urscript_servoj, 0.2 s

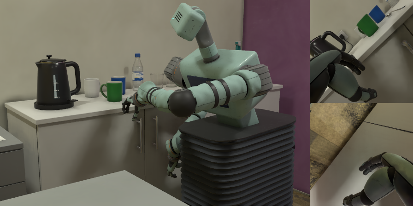R joints -27 16 -13 115 15 -102 65, 47 -329 371, -83 -16 -54, 54 -49 -68, 59, tips 13 4 105, 17 75 105, 4 76 105. L joints 108 20 -78 106 -143 38 -149, 391 -253 728, -2 -42 -91, -3 91 -42, 43, tips 13 -11 105, 18 -67 105, 4 -67 105. Torso joints 30. Camera 1259 1123 1097, -58 -79 -19, -81 59 0
servoj([-0.4768, 0.2705, -0.2237, 2.0020, 0.2651, -1.7732, 1.1266]) # right
rq_move(67) # right
set_thumb([0.013, 0.004, 0.105]) # right
set_index([0.017, 0.075, 0.105]) # right
set_middle([0.004, 0.076, 0.105]) # right
servoj([1.8839, 0.3456, -1.3640, 1.8507, -2.5041, 0.6601, -2.6056]) # left
rq_move(118) # left
set_thumb([0.013, -0.011, 0.105]) # left
set_index([0.018, -0.067, 0.105]) # left
set_middle([0.004, -0.067, 0.105]) # left
set_torso([0.030])

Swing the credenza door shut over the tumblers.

halt
